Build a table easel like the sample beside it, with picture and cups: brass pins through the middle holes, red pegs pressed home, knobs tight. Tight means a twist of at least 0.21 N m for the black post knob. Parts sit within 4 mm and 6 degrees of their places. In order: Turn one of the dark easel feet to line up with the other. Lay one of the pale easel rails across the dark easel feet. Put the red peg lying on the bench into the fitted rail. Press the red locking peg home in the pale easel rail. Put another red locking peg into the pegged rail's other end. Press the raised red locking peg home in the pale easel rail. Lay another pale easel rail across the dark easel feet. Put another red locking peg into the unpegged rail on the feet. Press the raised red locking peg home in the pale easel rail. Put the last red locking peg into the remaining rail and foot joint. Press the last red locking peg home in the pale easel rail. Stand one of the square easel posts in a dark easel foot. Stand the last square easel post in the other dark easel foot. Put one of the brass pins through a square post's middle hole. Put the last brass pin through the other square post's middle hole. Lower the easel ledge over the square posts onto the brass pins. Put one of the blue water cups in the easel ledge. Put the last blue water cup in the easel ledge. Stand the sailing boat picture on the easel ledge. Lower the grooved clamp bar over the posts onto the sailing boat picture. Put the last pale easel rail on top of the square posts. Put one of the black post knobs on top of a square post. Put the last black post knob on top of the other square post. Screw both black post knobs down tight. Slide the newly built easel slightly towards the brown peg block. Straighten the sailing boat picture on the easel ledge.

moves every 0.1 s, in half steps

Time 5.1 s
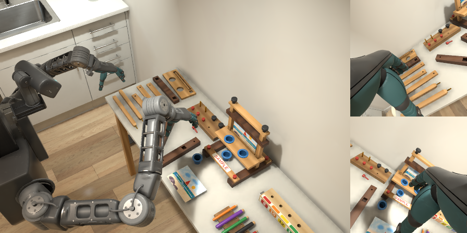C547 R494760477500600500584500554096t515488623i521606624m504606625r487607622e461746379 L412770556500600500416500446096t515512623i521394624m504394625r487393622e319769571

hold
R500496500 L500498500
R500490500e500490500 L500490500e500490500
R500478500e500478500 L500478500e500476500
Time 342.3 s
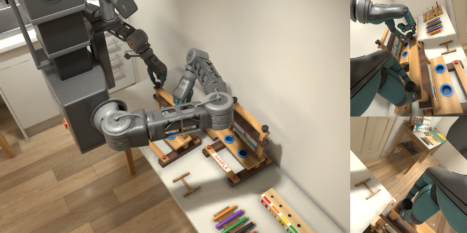C547 R499765510500600500435500424011t515528624i516563625m506544572r490540564e527705446 L468765550499600499417500556009t515470624i515435625m506457572r490459563e375703614

R502500501500554500500t505540480i507461478m500500497r500500497 L500500500500554500500t504468486i506531486m500500497r500500497
R502500501500572500500t505537483i507462480m500500497r500500497e511506449 L502500501500572500500t503469487i505530487m500500497
R500500500500584500500t505533485i507465483m500500497 L502500501500586500500t502470488i505529488m500500497r500500497e549520503
R500500500500596500500t504530488i505469486m500500497r500501497 L500500500500596500500t502473490i505527490m500500497r500499497
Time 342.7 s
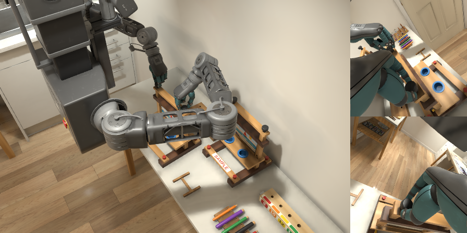C547 R499765511500600500405500469011t514528624i515563625m507544568r490540560e529706437 L468766550499600500458500591009t515469624i519434626m506457568r490459560e381705614

R501500498500602500500t504524491i504475490m500500497e505500408 L501500498500604500500t502474490i503525490m500500497
R501500498500604500500t504521493i504478492m500500497r500501497 L501500498500606500500t504473489i497528488m500500497r500499498
R501500498500584500500t504519494i503480493m500500497 L500500500500584500500t511465483i496535481r500499498e576500489
R501500498502556501500t503518495m500500497r500501498 L500500500500556500500t512463482i497537480m500499498
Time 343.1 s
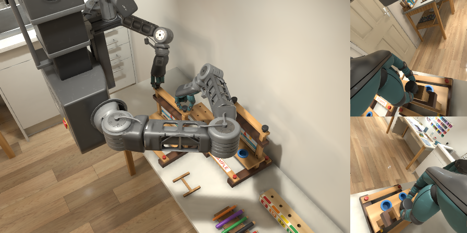C547 R499765510500600500406500534011t515528624i515564625m507544565r490542557e529706419 L468766550499600499522501597006t508467623i522436625m506457564r490458557e397708612

R499500502503540499500t503520494i503478493m500501498e494492462 L500498504502540501500t515461479i497539477r500499499
R500500500501536498500t503522493i504478492r500501499 L502500501502536501500t517462481i504537481m500499499
R501500498500534500500 L500500500500536500500t515467485i504531486m500499499
R500500500500536500500 L500500500500536500500t510473489i503525490
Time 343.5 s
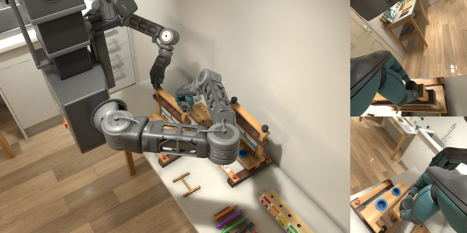C547 R499765510500600501418499557012t515528624i516564626m507545563r490543556e527705412 L468765550500600500548501588009t520469624i515434625m506455563r490457556e405708610

R500500500500552500500e491482460 L497500501500550500500t502479492i503520493
R501500498500570500500e487464455 L497500501502570501500t498484495i502516495e558486476
R502500497500578500500 L498500499502580501500t497486496
R503500499500576500500t503520494i503478492 L499500502502576501500t498483494i503521493e556488475
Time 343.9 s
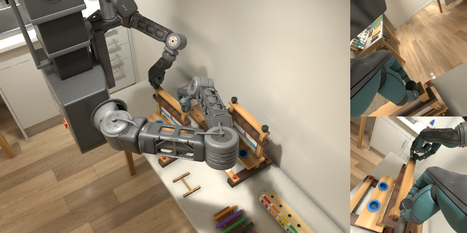C547 R499765510500600501455499589012t515528624i516564626m507545563r490543556e525699404 L468766550500600500584500554010t519469624i515433625m506455562r490457556e416706606

R501500498500572500500 L499502502500570500500t500478492i504523492
R501500498498562499500e495498485 L499500502500560500500t501475490i505526490
R501500498498536499500 L500500500500536500500t501472489i505529488
Ri503479493 L499500502502512501500t501471488i505530487
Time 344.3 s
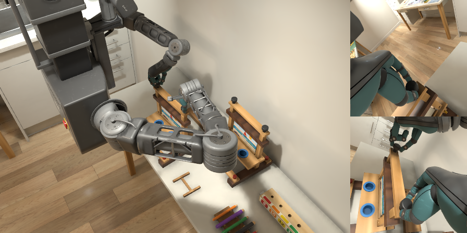C547 R498765510499600501489499599012t516528624i516564626m507545563r490543556e524698401 L468766550500600500598500522010t517469624i521434626m506455562r490457556e423706602

R503500499501502498500 Lt502468486i503534485
Lt505462482i502539480
Rt502519494i503481493 Lt507463482i505537481
R502500501498500499500t502515496i502485495 Lt505471488i505529488
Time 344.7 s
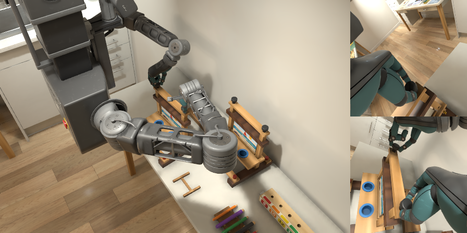C547 R499765510500600501489499599012t516527624i516564626m507545563r490543556e524698400 L468766550499600500598500522009t516469624i515434625m506455562r490457556e423706602

R500500500498498499500t500506499i500494499 Lt502489497i502511497
Rt500499500i500501500 L500500500500498500500t499501500i500499500e496494502
R500502500498496499500t500497500i500503500 L500502500500496500500t499503500i500497500e496496502
R500502500500492500500t500495500i500504500 L500502500500492500500t500504500i500496500e495498504
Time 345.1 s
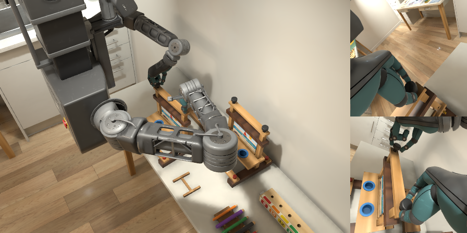C547 R499765510500600500487500599016t516525624i516567626m507545563r490543556e524697401 L468766550499600501597500524014t515472624i515431625m506455562r490457556e423705602

R500502500500470500500t500495500i500506500m500499504r500499504 L500500500500470500500t500507500i500495500m500501505r500502504e484502512
R501500498500446500500t499498500m500500506r500499505e503514511 L500500500500444500500m500501506r500501505
R501498503500432500500t499500500i499502500m500500506r500499505e508540518 L499500502500430500500t500503500i499500500m500500506r500501505e454504527
R500498500500420500500m500500506r500499505e512560530 L500500500498420499500i500502500m500500506r500501505
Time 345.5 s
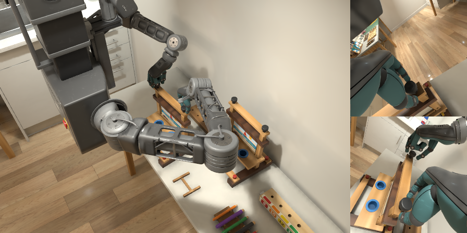C547 R499765510500600500450500586021t515522624i515572626m507544569r490541561e525701402 L468766550499600501580500560021t515478624i515428625m506456569r490459561e417706606

R500500500500408500500m500499505r500499505 L500498500500410500500i500502500m500501505r500501505
R500502500500400500500t500501500i500499499m499500502 L500500500500402500500m500500502
R500500500500396500500m499500502 L500500500500396500500m500500502e407500529
R500500500500392500500 L499500502498394499500
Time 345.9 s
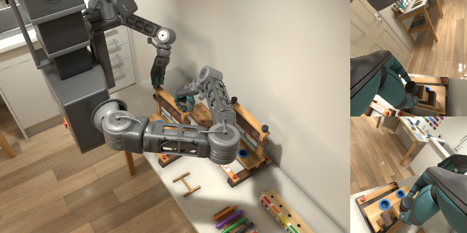C547 R499765510500600500405500531020t515523625i515570625m506544573r490541566e528709415 L468766550499600501519500598020t515478624i515429625m507456573r490459566e401706612

R502500501500392500500e507506599 L499500502499394497500e401490514
R500500500500396500500 L500500500501398498500
R500500500498402499500e497484589 L500498500500402500500
R500502500499410497500 L498500499498410499500
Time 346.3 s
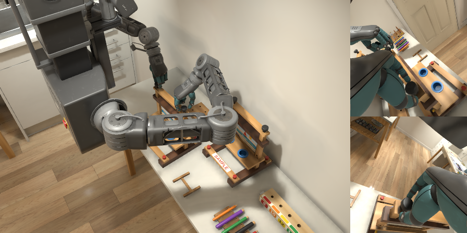C547 R499765510500600500409500459019t515523624i515571625m506544574r490541566e529709434 L468766550499600500449499586020t515478624i515429625m507456574r490459566e383704614

R502500501499418497500e491484567 L498500499498418499500
R502502501498424499500e490484557 L499500497500424500500e469492498
R502500501500442500500e492478542 L501498498500442500500
R502500501500472500500 L502498501499470497500
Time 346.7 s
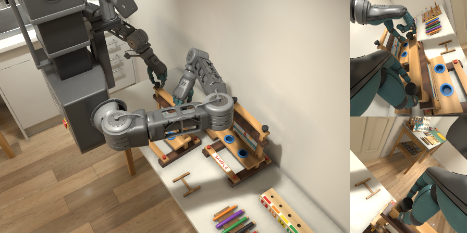C547 R499765510500600500438500421019t515523624i515571625m506544574r490541566e527706446 L468765550499600500415500553020t515478624i515429625m507456574r490459566e375702614

hold
hold
R500498500501500498500
hold
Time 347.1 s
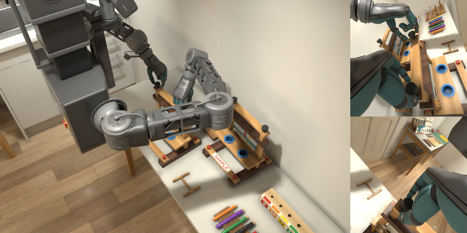C547 R499765510500600500439500421019t515523624i515571625m506544574r490541566e527705447 L468766550500600500415500552020t515478624i515429625m507456574r490459566e374703614

R500500500
Rt500505500i500496500 Lt500495500i500505500
R500500500500502500500
Rt500505500i500496500 L500500500501502503500t500495500i500505500
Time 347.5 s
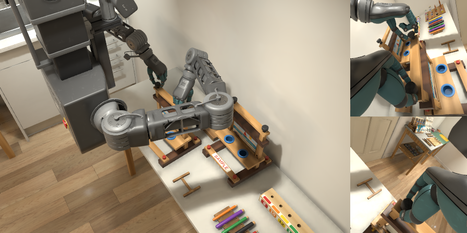C547 R499765510500600500438501421014t515527625i515568625m506544574r490541566e527705447 L468766550500600500415500552014t515474625i515433626m507456574r490459566e374703614

R500500500500502500500t500505500i500496500 Lt500495500i500505500
R500500500500504500500t500501500i500499500 L500500500500504500500t500491497i501510497
R500500500500504500500t502520494i503480494m500500499r500500499 Lt503471489i505529488m500500498r500500498
R500500500500520500500t504538482i506463482m500500497r500500497 L501500498500520500500t505457477i508541476m500500497r500500497
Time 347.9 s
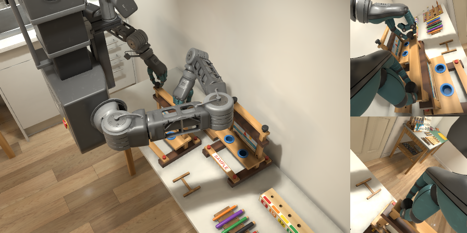C547 R499765510501600500436501423010t515530624i516566625m506544573r490541565e527705446 L468766550499600500416500555010t516471624i515436625m507456573r490459565e375703614

R500500500500548500500t506546474i508456474 L500500500500548500500t505458479i508539478m500500497r500500497
R500500500500570500500t506542477i507459477m500500497r500500497e510504450 L500500500500570500500i508539478m500500497r500500497
R500500500500584500500t507542477i507458476m500500497r500500497 L500500500500584500500t504461481i507539480m500500497r500500497e545522503
R500500500500594500500t507539479i506459478m500500497 L502500501500594500500t504463483i507536482m500500497r500500497
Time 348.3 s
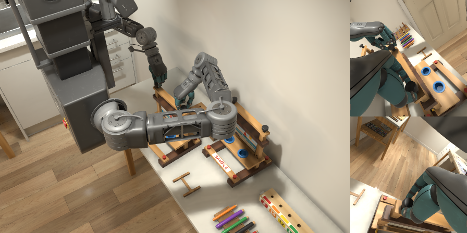C547 R499765510501600500406501467008t514532624i516567625m506544569r490541561e528706437 L468766550499600500455499589009t516470624i516436625m507456569r490459561e380704614

R500500500502600501500t507536482i507461481m500500497r500501497e506500411 L501500498499602502500t503467486i506532485m500500497r500500497
R500500500502604501500t506533485i505465484m500500497 L501500498499606502500t502471488i505529487m500500497r500499497
R500500500500606500500t506530487i505467486m500500497r500501497 L501500498500608500500t502474490i505526489m500500497e600506484
R500500500500606500500t505528488i505470488m500500497 L500500500500608500500t501476492i504524491m500500497r500499498
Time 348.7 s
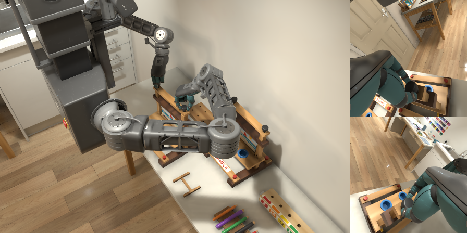C547 R499765510500600500409501541009t515531624i516566625m506544565r490542558e529706418 L468766550500600500529500596010t516471624i515436625m507456565r490458557e398708612

R500500500500602500500t505526489i504472489m500500497r500501498e486478418 L500500500500604500500t501477492i504523491r500499499e597498473
R500500500502594501500t504524490i505474490m500501498e484466433 L500500500502594501500t501478492i504523492m500499498r500499499e585488473
R500500500503586499500t502524491i504475491r500501499 L499500502502586501500e572482472
R500500500500578500500t502526490i504472489 L499500502502578501500t502474491i505526490
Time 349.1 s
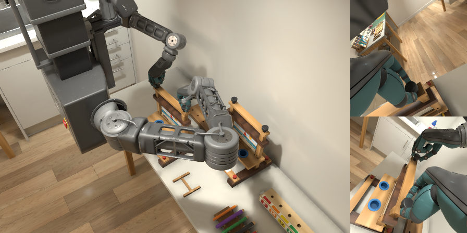C547 R499765510501600501453500588010t516531624i515566625m506545563r490543556e525700404 L468766550499600500582501557011t515471624i515435625m507455563r490457556e415706607

R498500499500572500500t503531487i505467486 L500500500502572501500t502473490i505528488
R500500500500564500500t503530487e495498485 L501500503502566501500e540492475
R502500501500542500500i506468486 L499500502500542500500t508466485i499533483
R502500501i506470487 Lt510464484i502535482
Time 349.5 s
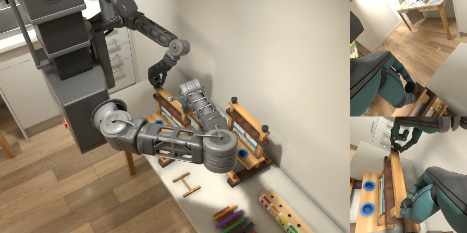C547 R499765510500600501489500599010t516531624i515566625m506545563r490543556e524698400 L467766550499600500598501522010t511471624i518436625m507455563r490457556e423705602

L500498500t510465485i503534483
Rt503529488 Lt510467486i504532485
Lt509470488i504528488
Lt507473490i503525490
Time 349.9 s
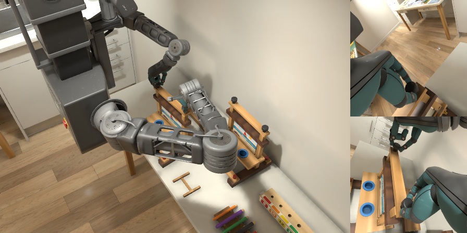C547 R499765510500600500489500599010t516531624i515566625m506545563r490543556e524698400 L468766550499600500598501522011t515471624i516436625m507455563r490457556e423705602

Rt501515495i503484495 Lt503486496i501513496
R500500500500498500500t500501500i500499500 L500500500500498500500t498500500i501500500
R500500500500496500500t500498500i500502500 L500500500500496500500t498502500i502498500
R500500500500496500500t500496500i500504500 L500500500500494500500t498504500i501497500
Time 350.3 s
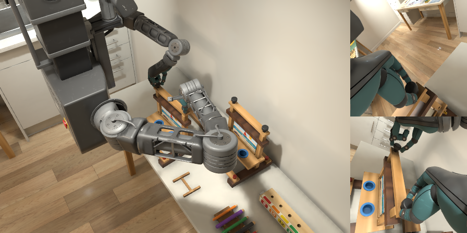C547 R499765510500600500487500599013t516528624i515568625m506545563r490543556e524698400 L468766550499600500597501524014t514474624i516433626m507455562r490457556e423705602

R500500500500480500500t500496500i500504500 L500500500500480500500t499506500i500495500m500501503r500501502
R500500500500454500500 L500500500500454500500t500505500i499495500m500501507r500501505
R502500501500436500500t500497500i500499500e507522516 L501500503500436500500t501502500i499498500m500502507r500502506
R502500501500424500500i500499500m500499505r500498504e511554525 L499500502500424500500m499500506r500502506
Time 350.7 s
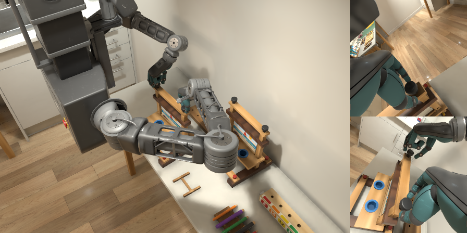C547 R499765510500600500454500589018t516524624i515570625m506545563r490543556e525700402 L468766550499600500583500556020t514478624i515429626m507457570r490459562e418706605

R500502500500412500500t499498500m500500506r500497506 L500502500500414500500t501499500m499500505r500501505
R498502499500404500500m500500506r500498508 L500502500500404500500m500500502e425500530
R499498502500398500500i500501500m500500502 L500498500500398500500m500500502
R501498503500394500500m500500502r500500504 L499498502500396500500
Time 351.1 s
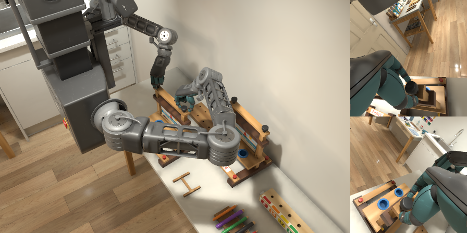C547 R499765510500600500408500538020t515523624i515571625m506544569r490540564e528709413 L468766550499600501527500596019t515477624i515429626m506457573r490460566e403706611

R499500502500392500500m500500502 L497500501500394500500e400494521
R500502500500394500500m500500502 L500500500501396498500
R500502500498400499500m500500502e498494594 L500500500501400498500
R500502500499406497500m500500502e495484585 L498502499499406497500m500500501
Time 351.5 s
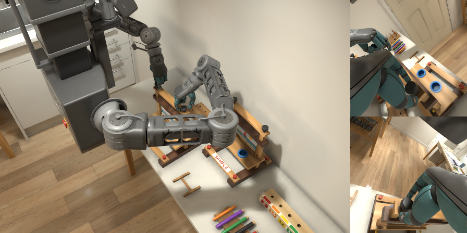C547 R499765510500600500406500465020t515523624i515571625m506544571r490540566e529710433 L468766550499600501454499589019t515477624i515429626m506457573r490460566e384705614

R502500501499414497500m500500502 L498500499498414499500
R503500499498420499500m500500502e490488561 L500498500500420500500
R501500498500432500500m500500502e492478549 L501498498500432500500
R500500500501460498500 L501498498498460499500
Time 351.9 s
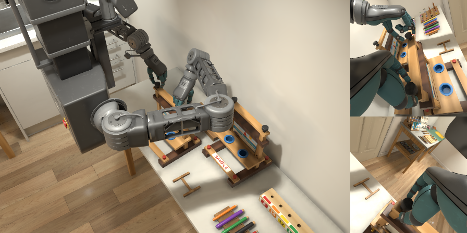C547 R499765510500600500437500422020t515523624i515571625m506543574r490540566e527707446 L468766550499600500416499554019t515477624i515429626m506457574r490460566e375703614

R500500500 Le496494500
hold
hold
hold
Rt500505500i500496500 Lt500495500i500505500
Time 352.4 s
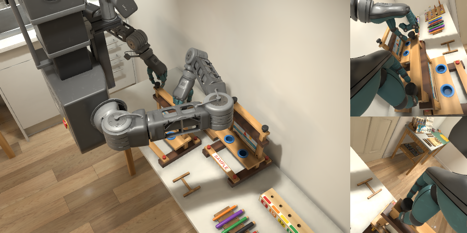C547 R499765510500600500439501421020t515523624i515571625m506543574r490540566e527706447 L468766550499600499415500552019t515477624i515429626m506457574r490460566e375703614

R500500500500502500500 L500502500502502501500
Ri500495500 Lt500495500i500506500
R500500500500502500500t500504500i500495500 L500500500500502500500t500496500i500505500
R500500500500504500500t500504500i500495500 L500500500500504500500t501491498i501510497m500499500
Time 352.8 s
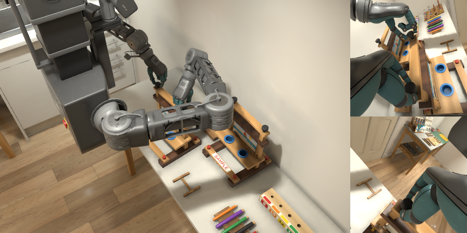C547 R499765510501600500438501422013t515527624i515567626m506544574r490540566e527706447 L468766550499600500415499553013t515473625i515434626m506457574r490460566e375703614

R500500500500510500500t502518494i503482494m500500499r500500499 L500500500500510500500t503471489i505528488m500500497r500500498
R500502500500534500500t504536484i506465483m500500497r500500497 L500500500500534500500t505457478i508541476r500500497
R500502500500560500500t506543477i508459476e509502461 L500500500500560500500t505460480i508538479m500500497r500500497
R501500498500576500500t506541478i507461478m500500497r500500497 L502500501500576500500t504461481i508538480m500500497r500500497e533518503
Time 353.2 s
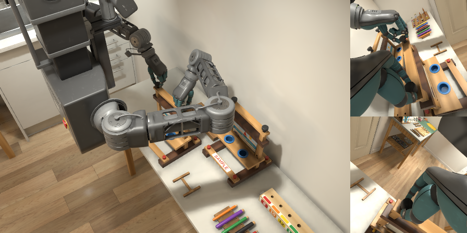C547 R499765510501600500421501438009t514530624i517565625m506544572r490540563e528706442 L468766550499600500430499571009t516470624i515436625m506457571r490460563e377703614

R501500498500588500500t507542478i507460478m500500497r500500497 L500500500500588500500t504464483i507536482m500500497r500500497
R500500500500598500500t507539480i507461479m500500497 L500500500500598500500t503468486i506533485m500500497r500500497
R500500500502604501500t506536482i507462481m500500497r500501497e503498407 L501500498499606502500t502472489i505529488m500500497r500499497
R500500500502606501500t506533485i506466484m500500497 L501500498499608502500t501476491i504525490m500500497r500499497
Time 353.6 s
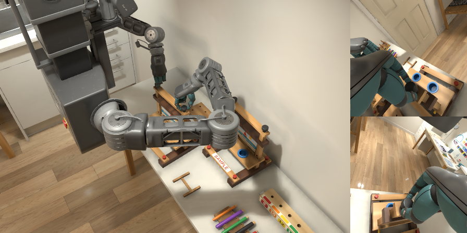C547 R499765510501600500400501503009t514531624i515566625m506544568r490541560e529707426 L468766550499600500491499600010t516471624i516435625m506456567r490459559e390707613

R501500498500606500500t505530487i505469486m500500497r500501497 L500500500500608500500t501478493i503523492m500500497e596504482
R500500500500606500500t505528489i505471488m500500497 L499500502500606500500t501480493i503521492m500500497r500499498
R500500500502598501500t504526490i503473489m500500497r500501498e484474424 L500500500500598500500t501481494i504520493m500499498e590492473
R500500500503590499500m500501498e483462442 L501500498502590501500t501482494r500499499e579482472
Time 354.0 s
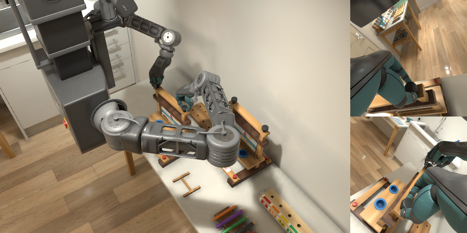C547 R499765510500600500429500571010t515530624i515565625m507544564r490542557e527703408 L468766550500600499562501579010t515471624i516435625m507456564r490458556e410708609

R500500500501582498500t504526490i505474490r500501499 L500500500502582501500t501476492i503525491m500499499r500499499
R498500499500574500500t504525491i505475491 L501500503502574501500t502473489i504528488
R498500499499570502500t504527489i503473489 L500500500500570500500t502471489i505529488e546492476
R499500502502554501500t506534485i502466484 L500500500500554500500t502473490i505528489
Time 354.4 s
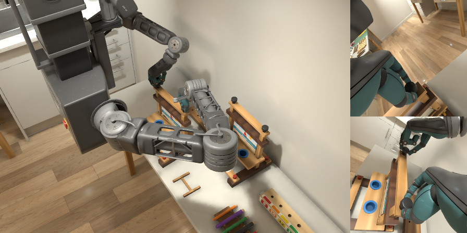C547 R499765510500600500477500597010t514530624i519565625m506545563r490543556e524697401 L468766550499600500594501534010t515471624i515435625m507455563r490457555e421706603

R499500502500528500500t508536483i504463482e500504496 L500500500500526500500t502474490i505527489
R500500500500508500500i507465484
Rt505534485i506467485 Li502526489
Rt503532486i506469486
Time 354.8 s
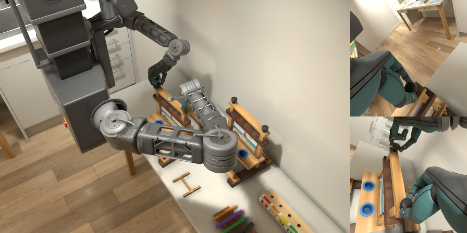C547 R499765510500600500489500599010t517530624i515565625m506545563r490543556e524698400 L468766550499600500597501522010t514471624i516436625m507455563r490457555e423705602

Rt501517495i503483495 Lt502486496i502514496
R500500500500498500500t499500500i499500500 Lt501500500i502500500
R500500500500496500500t500498500i500502500 L500500500500496500500t501502500i502498500
R500500500500496500500t500496500i500504500 L500500500500494500500t500504500i501496500
